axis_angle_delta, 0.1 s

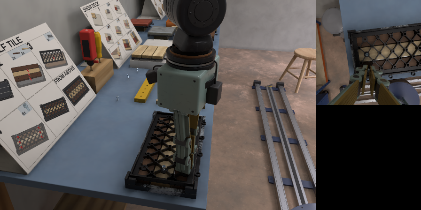R 607 288 25, 0 0 -100, -26 -97 0, 7. Camera 563 777 452, 18 -85 -50, -98 -21 -1

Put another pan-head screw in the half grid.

position: 0.0 0.0 -0.5; rotation: 0.82 -0.54 0.18 0.2; gripper: 0.0
